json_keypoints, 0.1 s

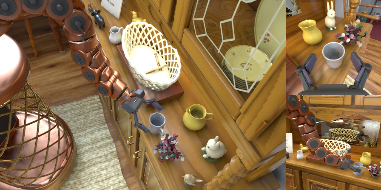R 717 135 53, 89 -14 -43, -15 -99 0, 96. Camera 803 -335 953, -16 52 -84, 93 36 5
{"arm": {"points": [609.7, 151.1, 104.2, 725.8, 191.9, 53.1, 708.1, 77.3, 53.1]}}

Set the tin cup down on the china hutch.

{"arm": {"points": [578.2, 154.9, 124.5, 694.4, 195.2, 73.0, 676.3, 80.6, 73.2]}}
